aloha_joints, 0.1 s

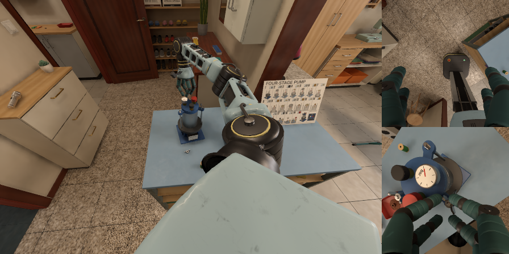R joints 67 64 -50 51 76 -112 -10, 444 -555 271, -20 17 -97, 97 -9 -21, 9, tips 19 -12 131, 19 13 131, -19 12 131, -19 -12 131. L joints 154 30 -127 82 -40 101 -51, 441 182 560, 0 0 -100, 0 -100 0, 112, tips 19 66 131, 19 -66 131, -19 -66 131, -19 66 131. Torso joints 799. Base. Head -57 50. Camera 96 -66 695, 35 -54 -77, -83 -55 0
[2.680, 0.522, -2.223, 1.434, -0.691, 1.760, -0.895, 1.00, 0.019, 0.066, 0.131, 0.019, -0.066, 0.131, -0.019, -0.066, 0.131, -0.019, 0.066, 0.131, 1.172, 1.118, -0.869, 0.890, 1.333, -1.959, -0.177, 0.08, 0.019, -0.012, 0.131, 0.019, 0.013, 0.131, -0.019, 0.012, 0.131, -0.019, -0.012, 0.131, 0.799, 0.000, 0.000, 0.000, -0.988, 0.870]

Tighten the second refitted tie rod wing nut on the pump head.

[2.680, 0.522, -2.223, 1.434, -0.690, 1.760, -0.895, 1.00, 0.019, 0.066, 0.131, 0.019, -0.066, 0.131, -0.019, -0.066, 0.131, -0.019, 0.066, 0.131, 1.138, 1.122, -0.874, 0.895, 1.346, -1.922, -0.627, 0.08, 0.019, -0.012, 0.130, 0.019, 0.013, 0.131, -0.019, 0.012, 0.130, -0.019, -0.012, 0.131, 0.799, 0.000, 0.000, 0.000, -0.988, 0.870]
